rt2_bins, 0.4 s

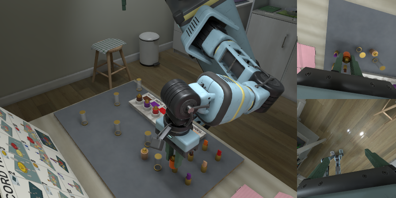R 438 -345 245, 0 0 -100, 0 -100 0, 110. L 286 708 102, 0 0 -100, 57 -82 0, 22. Base. Camera 384 1123 614, -5 -81 -59, -100 6 0

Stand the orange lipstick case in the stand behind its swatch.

0 128 128 128 128 128 128 0 127 54 143 128 128 128 254 128 128 128
